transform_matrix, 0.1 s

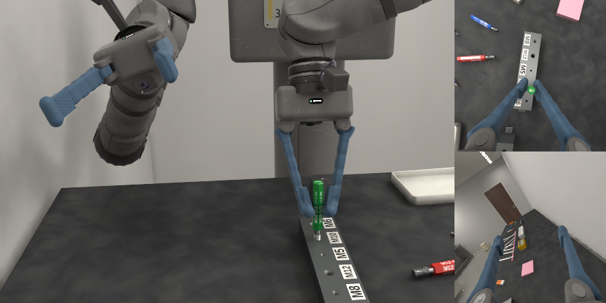R 636 -241 271, 100 0 -7, -2 -94 -34, 124. L 518 -10 73, 40 3 -91, 9 -100 1, 11. Camera 1231 -57 421, -93 -9 -35, -8 100 -4
right matrix: 0.066 -0.022 0.998 0.636 -0.342 -0.940 0.002 -0.241 0.937 -0.342 -0.069 0.271; gripper: 0.124
left matrix: 0.910 0.095 0.403 0.518 0.089 -0.995 0.032 -0.010 0.404 0.007 -0.915 0.073; gripper: 0.011

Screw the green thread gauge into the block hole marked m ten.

right matrix: 0.066 -0.024 0.998 0.637 -0.343 -0.939 0.000 -0.241 0.937 -0.342 -0.070 0.271
left matrix: 0.762 -0.552 0.337 0.518 -0.507 -0.834 -0.220 -0.011 0.403 -0.003 -0.915 0.073; gripper: 0.000
